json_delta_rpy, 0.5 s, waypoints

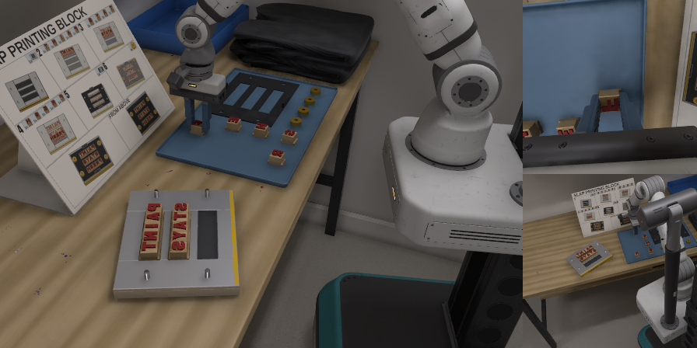R 589 -44 25, 0 0 -100, 97 -25 0, 25. Camera 397 988 655, 4 -81 -59, -100 -8 5

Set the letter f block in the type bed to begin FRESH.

{"arm": {"position": {"x": 0.0, "y": 3.5, "z": 36.5}, "rotation": {"roll": 0.0, "pitch": 0.0, "yaw": 0.2}, "grip": 0.17}}
